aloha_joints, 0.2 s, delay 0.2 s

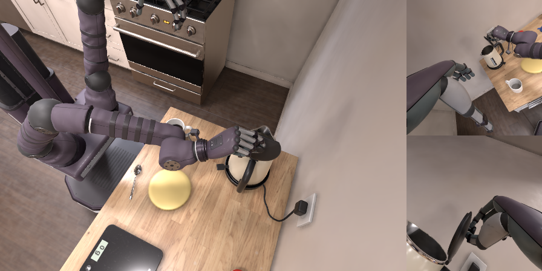R joints -33 41 -18 73 -19 -33 0, 857 27 293, 88 33 -34, 24 29 92, 2, tips 16 27 139, 16 52 140, 7 37 66, -9 36 58, -23 36 52. L joints -17 3 28 56 -41 101 23, 439 219 451, 0 0 -100, -100 0 0, 114, tips 15 24 137, 21 -109 141, 4 -109 140, -13 -110 136, -28 -111 118. Torso joints 385. Camera 813 -319 852, -18 48 -86, 91 41 4
[-0.303, 0.055, 0.489, 0.973, -0.709, 1.760, 0.401, 1.00, 0.015, 0.024, 0.137, 0.021, -0.109, 0.141, 0.004, -0.109, 0.140, -0.013, -0.110, 0.136, -0.028, -0.111, 0.118, -0.574, 0.717, -0.312, 1.271, -0.323, -0.580, 0.002, 0.02, 0.016, 0.027, 0.139, 0.016, 0.052, 0.140, 0.007, 0.037, 0.066, -0.009, 0.036, 0.058, -0.023, 0.036, 0.052, 0.385]

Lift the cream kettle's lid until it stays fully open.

[-0.304, 0.056, 0.490, 0.972, -0.710, 1.761, 0.401, 1.00, 0.015, 0.024, 0.137, 0.021, -0.109, 0.141, 0.004, -0.109, 0.140, -0.013, -0.110, 0.136, -0.028, -0.111, 0.118, -0.553, 0.716, -0.294, 1.289, -0.262, -0.641, 0.039, 0.00, 0.015, 0.031, 0.139, 0.016, 0.047, 0.138, 0.007, 0.036, 0.068, -0.009, 0.035, 0.059, -0.023, 0.035, 0.053, 0.385]
